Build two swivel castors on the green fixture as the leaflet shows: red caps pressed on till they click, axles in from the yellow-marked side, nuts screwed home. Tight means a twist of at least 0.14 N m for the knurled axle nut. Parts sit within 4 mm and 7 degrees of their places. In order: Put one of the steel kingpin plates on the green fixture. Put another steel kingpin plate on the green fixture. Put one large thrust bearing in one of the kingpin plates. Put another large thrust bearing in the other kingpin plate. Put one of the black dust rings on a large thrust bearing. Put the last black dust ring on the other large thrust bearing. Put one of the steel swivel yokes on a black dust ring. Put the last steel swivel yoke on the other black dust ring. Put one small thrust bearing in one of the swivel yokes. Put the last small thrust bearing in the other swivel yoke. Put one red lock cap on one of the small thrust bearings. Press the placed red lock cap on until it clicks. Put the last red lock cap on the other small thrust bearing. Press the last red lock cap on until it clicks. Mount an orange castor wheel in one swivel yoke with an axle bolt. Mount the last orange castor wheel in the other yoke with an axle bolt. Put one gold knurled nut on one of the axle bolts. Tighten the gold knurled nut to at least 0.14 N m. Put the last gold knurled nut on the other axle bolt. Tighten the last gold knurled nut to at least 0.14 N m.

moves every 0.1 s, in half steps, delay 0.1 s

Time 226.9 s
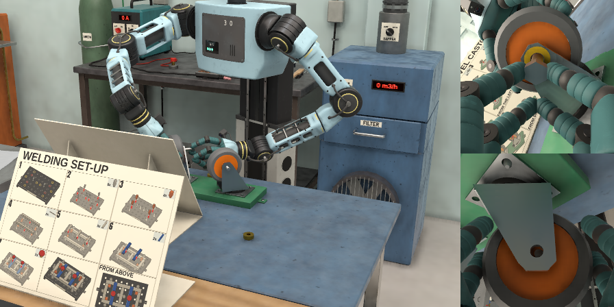C519 R454646683553582520465500594074t518455631i519545631m481554630r481446630e413577744 L473647686405497468481586547012t519513630i519485631m481495630r481505630e590608704

hold
L499500504t500486494i501525487
hold
hold
hold
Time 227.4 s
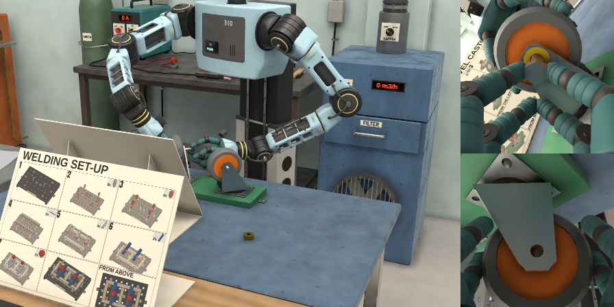C519 R454646683553582520465500594074t518455631i519545631m481554630r481446630e413577744 L473647686405497468481586547012t519513630i519485631m481495630r481505630e590608704

hold
R500496502500498502500 L499498504500498500500
R500496502500496502500 L499498504500496498500
L494498503500494498500
L492498501
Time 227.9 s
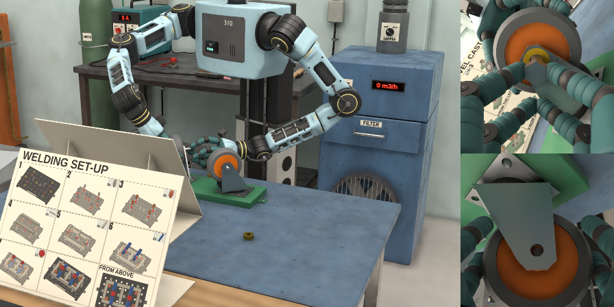C519 R454646683553582521464499593074t518455631i519545631m481554630r481446630e413577744 L473647686406497467481586547012t519513630i519485631m481495630r481505630e590609705

L490498499
L488500500
L488500498
L488500498
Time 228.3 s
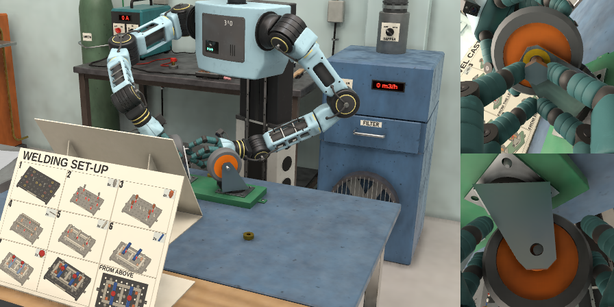C519 R454646683552583521464499593074t518455631i519545631m481554630r481446630e413577744 L471647686406497466481586546012t519513630i519485631m481495630r481505630e589610707

L490498497
R500498502 L492498499
hold
hold
